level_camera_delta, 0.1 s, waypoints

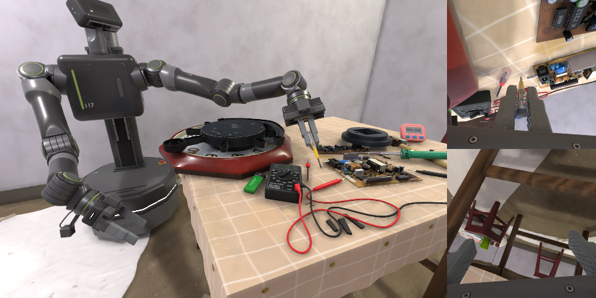R -242 388 420, 80 60 -5, -23 38 90, 110. L 241 191 531, 7 68 -73, 95 -27 -16, 11. Camera 795, -1 36 93, 100 3 0

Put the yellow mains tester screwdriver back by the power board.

R501499500 L504508505506499499498
